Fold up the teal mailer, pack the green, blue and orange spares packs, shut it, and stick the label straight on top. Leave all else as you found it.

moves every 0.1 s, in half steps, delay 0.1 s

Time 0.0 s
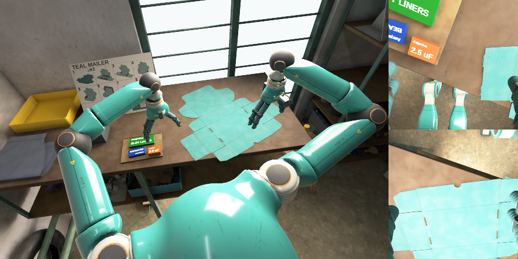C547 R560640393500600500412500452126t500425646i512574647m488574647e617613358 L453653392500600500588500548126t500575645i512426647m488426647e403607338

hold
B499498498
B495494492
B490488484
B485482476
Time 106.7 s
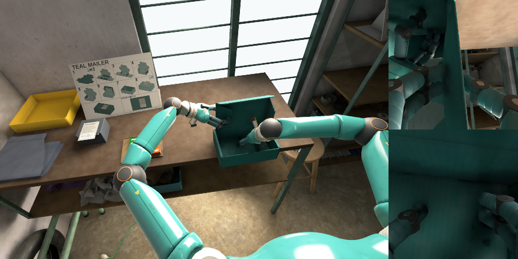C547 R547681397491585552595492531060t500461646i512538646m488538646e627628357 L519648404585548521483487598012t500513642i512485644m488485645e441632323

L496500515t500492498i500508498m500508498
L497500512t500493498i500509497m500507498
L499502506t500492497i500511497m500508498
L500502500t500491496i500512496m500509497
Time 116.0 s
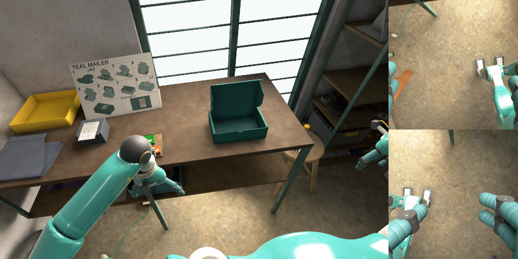C547 R632651344498600507595500530060t500461645i512538646m488538646e687615292 L458650322500600507600500495126t500575645i512426647m488426647e418614258

hold
B501500500
B509498500
B521495500
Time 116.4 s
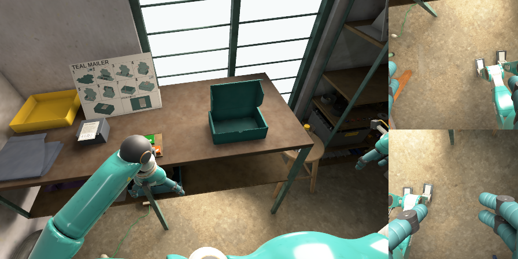C547 R632651344498600507595500530060t500461645i512538646m488538646e687615292 L458649322500600507600500495126t500575645i512426647m488426647e418614259

L501502504500500500500 B535493500
L500502507 B547491500
B554489499
B557488499
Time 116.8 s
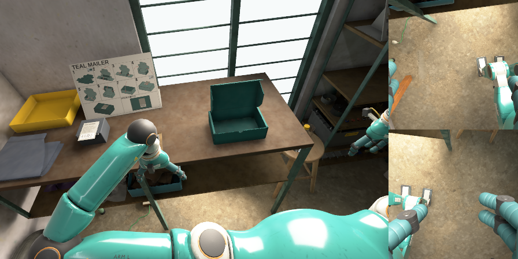C547 R633651361498600507595500530060t500461645i512538646m488538646e688615306 L459649339500600507600500495126t500575645i512426647m488426647e419614272

B557488500
B554488500
B546490499
B535493499
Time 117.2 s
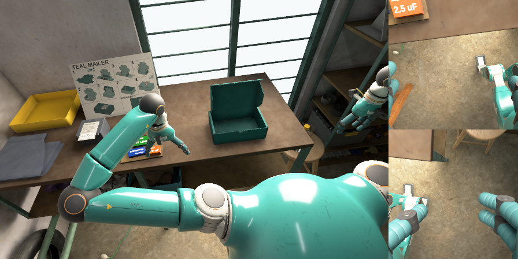C547 R635651386498600506595500530060t500461645i512538646m488538646e690615332 L462650365500600507600500495126t500575645i512426647m488426647e422614298

B522496500
B509498500
hold
hold
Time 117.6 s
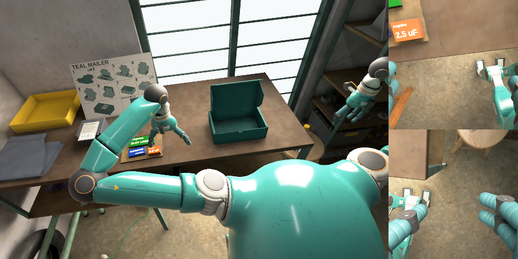C547 R636651395498600506596500530060t500461645i512538646m488538646e691615343 L462650373500600507600500495126t500575645i512426647m488426647e422614309

hold
hold
hold
hold
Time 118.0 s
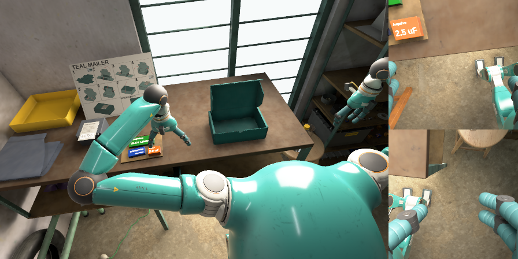C547 R636651394498600506596500530060t500461645i512538646m488538646e691615342 L462650372500600507600500495126t500575645i512426647m488426647e422614309

hold
L459504525503494500500
L418508551503488500500
L401512558503486500500
L404512559506486501500
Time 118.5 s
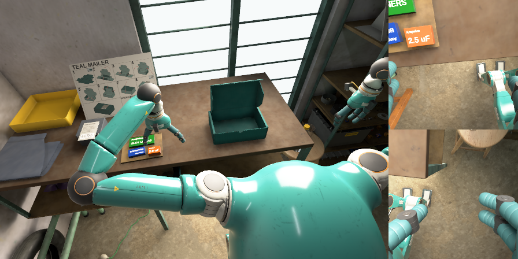C547 R636651394498600507596500530060t500461645i512538646m488538646e691615342 L454650378500600508600500500126t500575645i512426647m488426647e422614309

L404510559507486502500
L404510559507486502500
L403512560506486501500
L410512557504486502500
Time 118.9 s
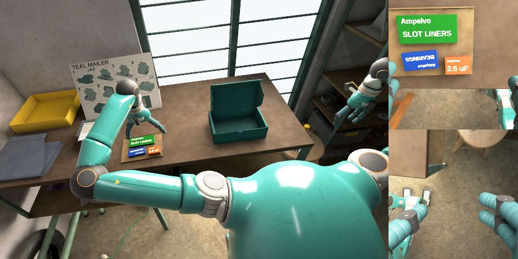C547 R636651394498600507596500530060t500461645i512538646m488538646e691615342 L433652391499599512599499510126t500575645i512426647m488426647e422615313

L443508535
L481502512
hold
hold
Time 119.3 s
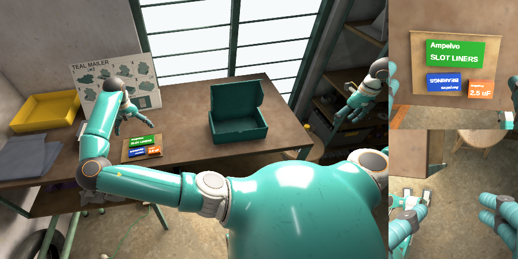C547 R636651394498600507596500530060t500461645i512538646m488538646e691615342 L421654399498599513599499516126t500575645i512426647m488426647e422617319

L500536510
L500572517
L503580518
L504572515503502500500
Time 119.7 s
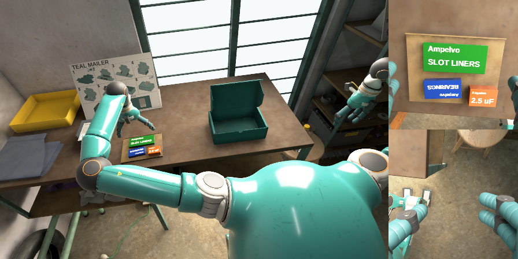C547 R636651394498600507596500530060t500461645i512538646m488538646e691615342 L421662401498599513599500516126t500575645i512426647m488426647e421617320

L500562510
L499550506
L500538503500500500500
L501526502
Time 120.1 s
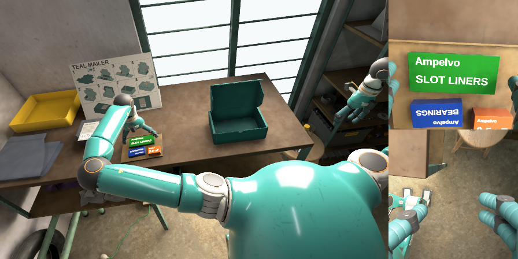C547 R636651394498600507596500530060t500461645i512538646m488538646e691615342 L421676404498599514599500515126t500575645i512426647m488426647e421619320

L500514500
hold
hold
hold
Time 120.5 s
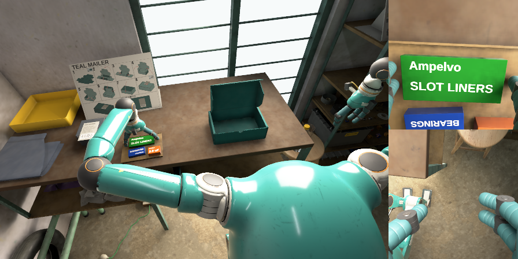C547 R636651394498600507596500530060t500461645i512538646m488538646e691615342 L421679404498599514599500515126t500575645i512426647m488426647e421619321

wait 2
L500502500
L500506500
L500508500
L500508500
L500500500
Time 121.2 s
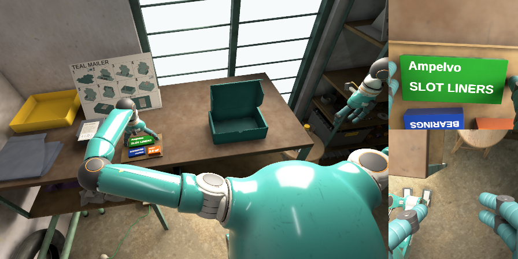C547 R636651394498600507596500530060t500461645i512538646m488538646e691615342 L421680404497599514599500516126t500575645i512426647m488425646e421619321

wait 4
Lm500501500
hold
L500500500
Lt500491500i500508500m500509500
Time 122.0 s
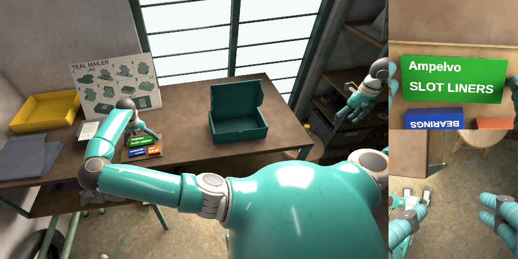C547 R636651394498600507596500530060t500461645i512538646m488538646e691615342 L421680404498599514599500515126t500575645i512426647m488426646e421619321

Lt500489500i500511500m500506500
Lt500495500m500506500
Lt500499500i500500499m500506501
Lt500498502i500501501m500505502
Lt500490503i500505502m500509503
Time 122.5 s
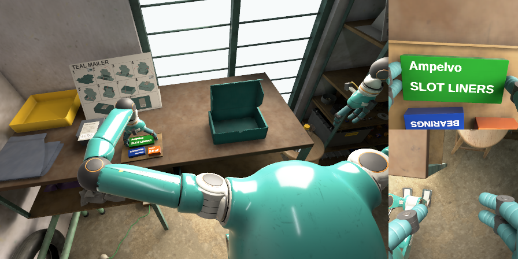C547 R636651394498600507596500530060t500461645i512538646m488538646e691615342 L421680404498599514599500516119t500569645i512434646m488431646e421619321

Lt500486503i500510503m500512503
Lt500488503
Lt500488502i500512502m500513502
Lt500488502
hold
Lt500487502
hold
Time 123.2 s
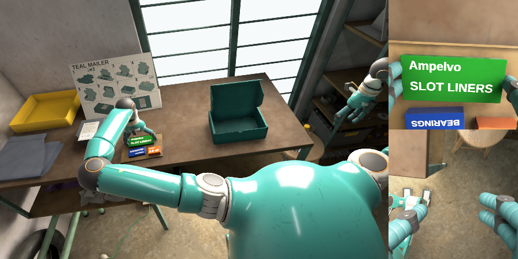C547 R636651394498600507596500530060t500461645i512538646m488538646e691615342 L421679404497599514599500516114t500566647i512434647m488434647e421619321

L501496502
L501486502
L500458500
L500422497
L505404496
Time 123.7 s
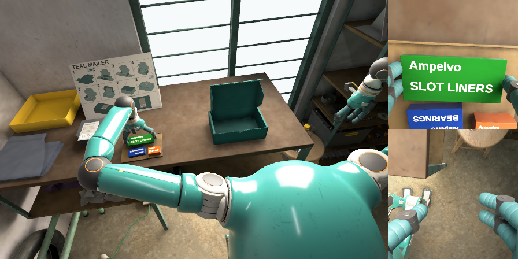C547 R636651394498600506596500530060t500461645i512538646m488538646e691615342 L421675404498599514599500515114t500566646i512435647m488435647e421619321

L512408496
L529426499503502500500
L552450503511502502500
L574472505518502501500
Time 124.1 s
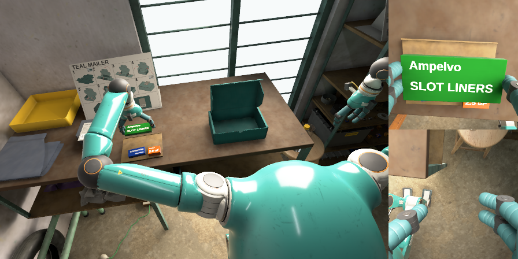C547 R636651394498600507596500530060t500461645i512538646m488538646e691615342 L426655403498599516599500515114t500566646i512435647m488435647e422617321

L591488505521502502500
L602498506521504502500
L603502508521504502500
L603502508521504502500
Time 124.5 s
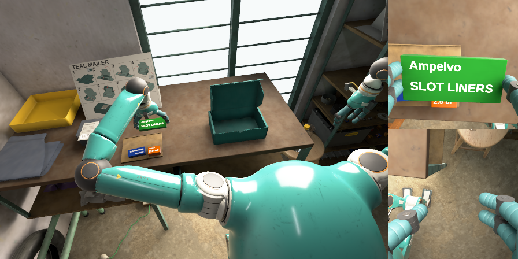C547 R636651394498600507596500530060t500461645i512538646m488538646e691615342 L446652404496595532599500513114t500566646i512435647m488435647e422616318

L605500507521504502500
L581500505518502501500
L540500503
hold
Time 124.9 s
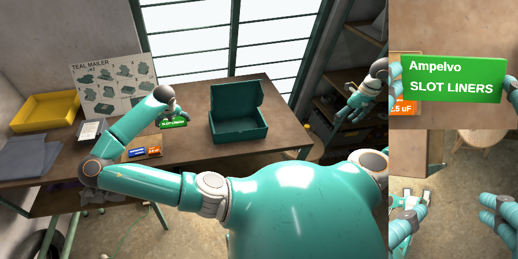C547 R636651394498600506596500530060t500461645i512538646m488538646e691615342 L464652406495589544599500511114t500566646i512435647m488435647e422617322

hold
hold
L544504489
L590508480e507510562
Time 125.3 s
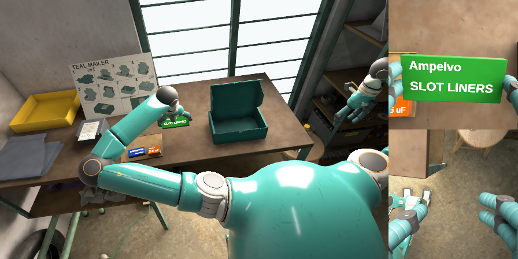C547 R636651394498600507596500530060t500461645i512538646m488538646e691615342 L466652405495589545599499511114t500566646i512435647m488435647e422617325

L606508478e516508585
L607506480e525508601
L605506487e539506613
L606504496
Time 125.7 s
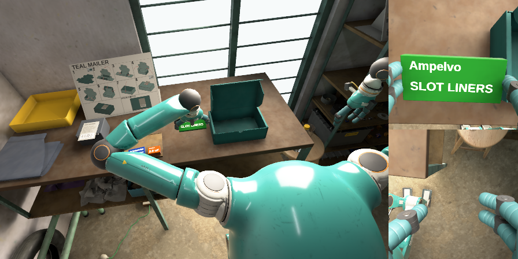C547 R636651394498600507596500530060t500461645i512538646m488538646e691615342 L487654401495589545599500511114t500566646i512435647m488435647e425619340

L608504504
L606502516
L604504525e590494600
L599506533e589474576
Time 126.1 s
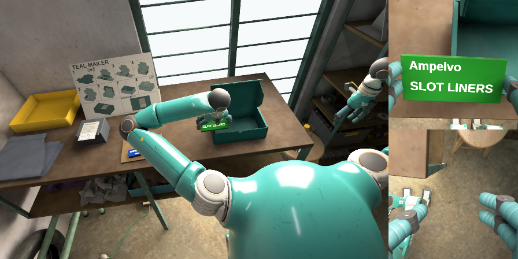C547 R636651394498600506596500530060t500461645i512538646m488538646e691615342 L510654402495589545599500511114t500566646i512435647m488435647e440620366

L590512538e581478559
L577520540497500500500
L554538532482500496500
L532554523468502494500
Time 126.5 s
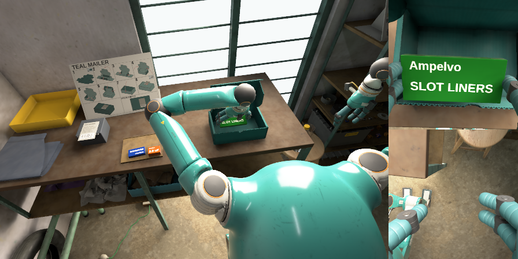C547 R636651394498600507596500530060t500461645i512538646m488538646e691615342 L532658410495590542599500511114t500566646i512435647m488435647e461618383

L514566512460502493500
L504574505460500493500
L500568503475500496500
L500554500
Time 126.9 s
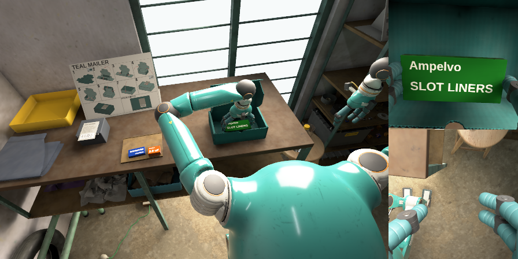C547 R636651394498600507596500530060t500461645i512538646m488538646e691615342 L535671412499598517599499511114t500566646i512435647m488435647e463626386

L499536498
L499522498t500486501m500514502
L498516501t500490501m500512502
Lt500496500i500502500m500508501
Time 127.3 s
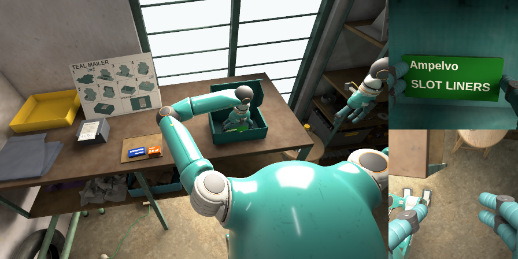C547 R636651394498600507596500530060t500461645i512538646m488538646e691615342 L535679412498599514599501511109t500563647i512440648m488435646e463631386

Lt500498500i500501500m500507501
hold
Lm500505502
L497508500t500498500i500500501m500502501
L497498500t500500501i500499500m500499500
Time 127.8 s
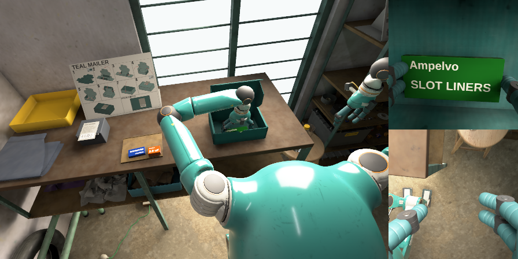C547 R636651394498600507596500530060t500461645i512538646m488538646e691615342 L535679412497599514599502511111t500565646i512439647m488434645e464631387

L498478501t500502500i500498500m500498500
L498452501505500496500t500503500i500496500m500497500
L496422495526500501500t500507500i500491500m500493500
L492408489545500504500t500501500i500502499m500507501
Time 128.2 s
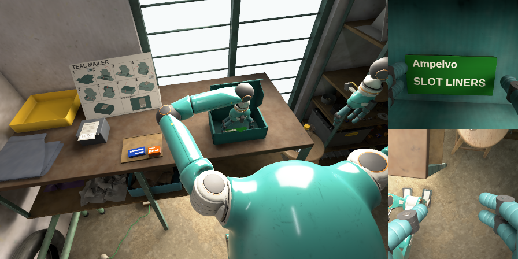C547 R636651394498600506596500530060t500461645i512538646m488538646e691615342 L534674412498599515599500511115t500566646i512438647m488432645e463628386

L474420479544500505500t500486500i500510499m500515501e470442470
L451440471531500505500t500486500i500510499m500514501
L425464463516500501500t500489499i500510499m500513500
L407484459t500495499i500512500m500512500
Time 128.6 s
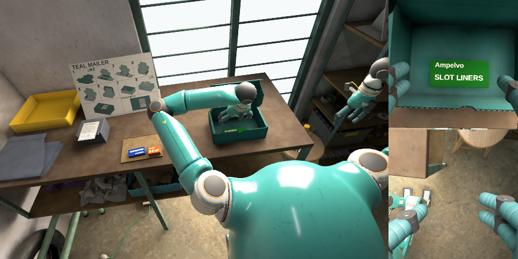C547 R636651394498600507596500530060t500461645i512538646m488538646e691615342 L528657408496590543599500511099t500559646i512443647m488442647e457617380

L398494464t500496499i500512500m500512500
L394496472t500495500i500513500m500512500
L390498482t500493500i500512500m500512500e417502382
L387498492t500492500i500505500m500510500e429498371
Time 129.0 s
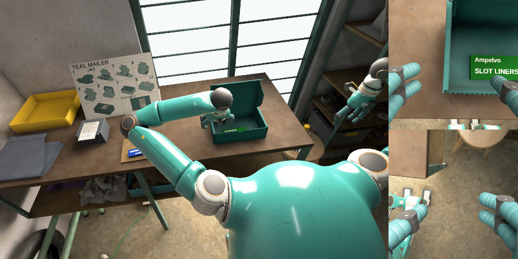C547 R636651394498600507596500530060t500461645i512538646m488538646e691615342 L506654401496589545599499511081t500553645i512455646m488455646e436617361

L387496502t500491500i500505500m500505500
L387494509t500491500i500504500m500504500
L394494512t500491500m500502500
L403494510501496502500t500499500i500503500m500503500
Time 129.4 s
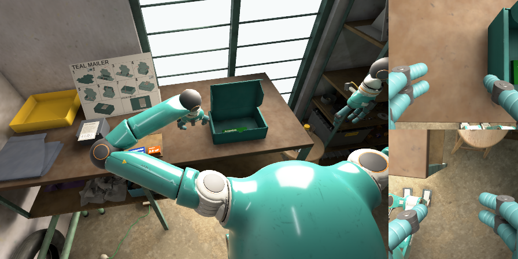C547 R636651394498600507596500530060t500461645i512538646m488538646e691615342 L482654401496589545599499511063t500543646i512463647m488463647e424617333

L424496502501476502500t500496499i500506499m500506499
L446500495501456502500t500499500i500501500m500501500
L468504491501446504500t500492499i500504499m500504499
L482506486501440504500t500498501i500497501m500497501
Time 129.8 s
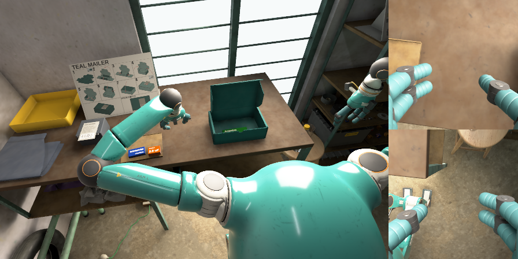C547 R636651394498600507596500530060t500461645i512538646m488538646e691615342 L464653402488589544596499527054t500538645i512468646m488468646e422616322

L487506482502438503500t500499500
L487506482501438502500
L487508482500438503500i500499500e507504547
L485508484500438503500
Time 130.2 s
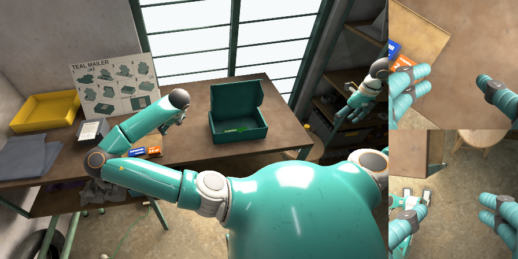C547 R636651394498600507596500530060t500461645i512538646m488538646e691615342 L460654398468588535574500567054t500536645i512465647m488465647e423618330

L485506484502438503500
L484506482501438502500e513498535
L484506485500438503500e512474519
L485506486500442503500e515464514
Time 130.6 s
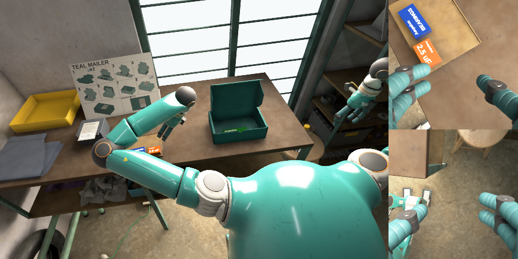C547 R636651394498600506596500530060t500461645i512538646m488538646e691615342 L456656394455588517535500594054t500536645i512465647m488465647e425618338

L485506484501442502500e515462506
L485508484501440502500e512470506
L489504488501458502500e508482504
Le503492500
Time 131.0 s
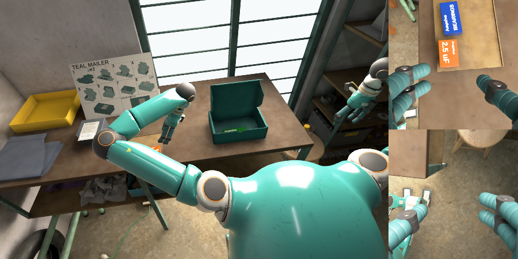C547 R636651394498600507596500530060t500461645i512538646m488538646e691615342 L453657390451587496491500600054t500536645i512465647m488465647e428610341

hold
hold
L475532496
L452560493500502500500
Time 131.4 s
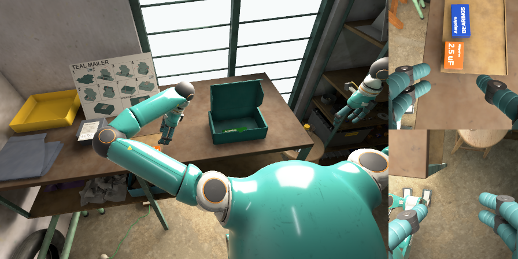C547 R636651394498600507596500530060t500461645i512538646m488538646e691615342 L452657390451587492484500599054t500536645i512465647m488465647e428609341

L447566489500504500500
L457560492
L468554494
L479548496
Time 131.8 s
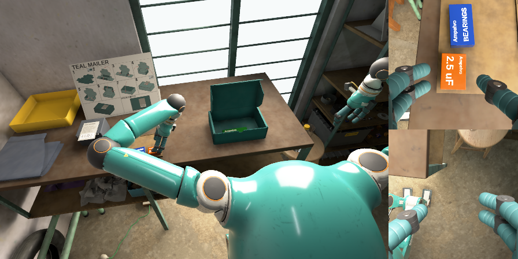C547 R636651394498600507596500530060t500461645i512538646m488538646e691615342 L442670388451587493486500599054t500536645i512465647m488465647e424615334

L489536498
L497522500
L500512500
hold
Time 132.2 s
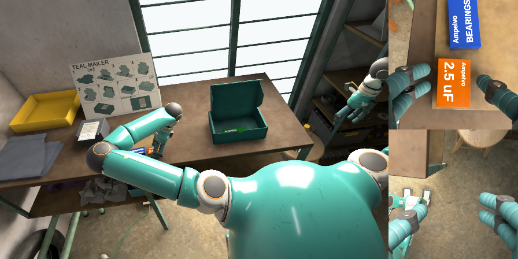C547 R636651394498600507596500530060t500461645i512538646m488538646e691615342 L439678388451587493486500599054t500536645i512465647m488465647e423617332

L500500500
Lt500496501i500504500m500505500
Lt500488501i500512500m500512500
Lt500488500i500512500
